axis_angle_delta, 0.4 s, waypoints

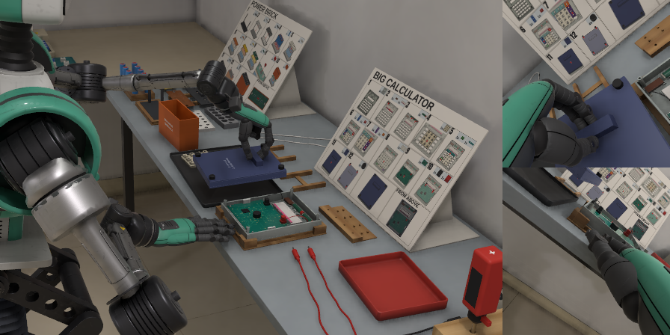R 374 -9 757, 41 6 -91, 91 8 41, 29, tips 55 104 74, 27 144 97, 4 153 102, -18 145 97, -40 123 85. L 588 154 897, 1 0 -100, -100 4 -1, 11, tips 14 -37 125, 23 -63 125, 7 -64 125, -10 -43 56, -22 -42 51. Base. Camera -77 -1232 1618, 39 81 -44, 91 -41 5

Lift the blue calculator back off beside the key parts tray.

right position: 1.6 -0.2 -0.6; rotation: -0.17 0.97 0.16 4.9; gripper: 3.1; thumb: 0.0 0.0 0.0; index: 0.0 -0.1 0.0; middle: 0.5 0.5 -0.7; little: 0.0 0.0 0.0
left position: 0.1 2.9 -4.1; rotation: -0.06 0.07 1.00 2.3; gripper: 0.0; thumb: 0.3 -2.2 -0.8; index: -0.2 1.0 -0.3; middle: 0.0 0.8 -0.3; ring: 0.0 0.1 0.1; little: 0.0 0.0 0.0
base: 0.0 0.0 0.0
